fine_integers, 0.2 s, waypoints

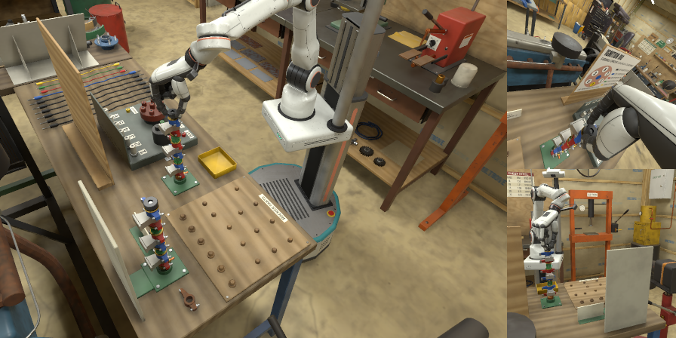R 638 191 327, 1 0 -100, 80 -60 1, 11, tips 22 43 176, 23 88 178, 9 63 89, -14 60 80, -31 59 73. Base. Camera 755 1105 983, -30 -64 -71, -93 35 8
63843,19114,32663,28036,14090,202,1136,2173,4280,17552,2349,8755,17798,935,6337,8919,-1408,5991,8002,-3118,5919,7275,0,0,0

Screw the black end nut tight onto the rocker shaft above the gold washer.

63474,18740,32649,28173,13826,-17,17,2591,5850,17107,2497,7078,17201,936,6395,8864,-1507,6126,7932,-3027,5870,7300,-23,-13,3
